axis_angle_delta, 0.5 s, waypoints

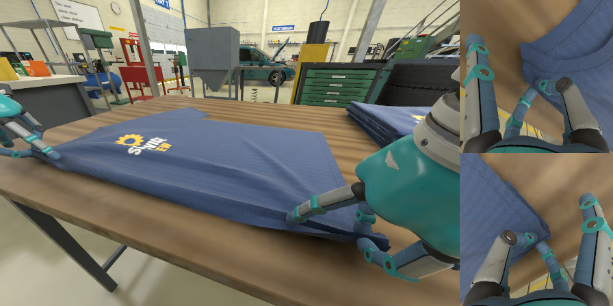R 312 -55 24, 18 3 -98, -97 -14 -18, 0, tips 0 -7 120, 75 0 122, 0 7 120, -76 0 122. L 228 558 24, 17 2 -99, 98 14 17, 0, tips 0 7 120, 85 0 118, 0 -7 120, -78 0 121. Base. Head 26 32. Camera 158 39 196, 77 37 -52, 44 -90 0

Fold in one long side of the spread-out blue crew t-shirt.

right position: -0.7 -0.1 0.1; gripper: 6.1; thumb: 0.0 -3.1 0.3; index: 2.1 0.0 -1.3; middle: 0.0 2.9 0.3; ring: -2.0 0.0 -1.3
left position: -0.7 -0.1 0.1; gripper: 6.1; thumb: 0.0 3.0 0.3; index: 1.2 0.0 -1.1; middle: 0.0 -3.0 0.4; ring: -1.7 0.0 -1.2
head: -0.1 0.0
